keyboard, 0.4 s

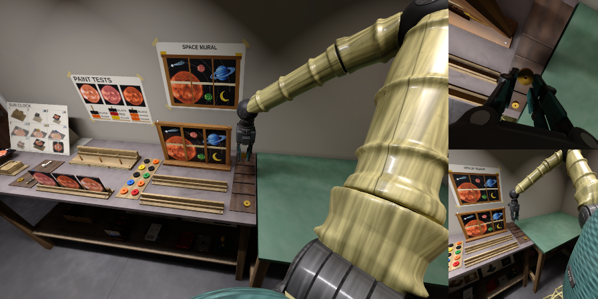R 92 518 641, 0 100 1, 100 0 -4, 28. Base. Head -38 37. Camera 660, 0 60 80, 100 0 0

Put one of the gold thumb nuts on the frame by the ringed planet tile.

> a40 r82 w16 q4 x28
